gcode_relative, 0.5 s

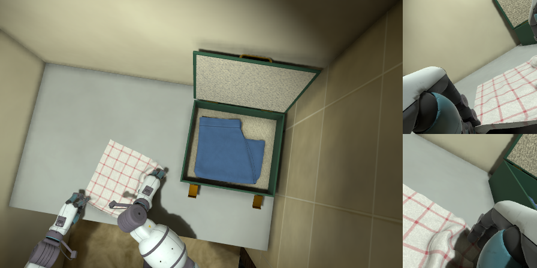R 602 -44 28, 1 0 -100, 87 -49 1, 80, tips 21 8 154, 30 108 155, 5 108 154. L 542 259 40, 44 -18 -88, -86 22 -47, 0, tips 18 -54 152, 31 -61 155, 5 -62 154. Base. Camera 629 -265 1330, 15 0 -99, -2 -100 0

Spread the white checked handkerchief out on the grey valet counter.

T1 G91 G1 X0.2 Y0.0 Z-6.8 A0.0 B0.0 C0.0 S80.3
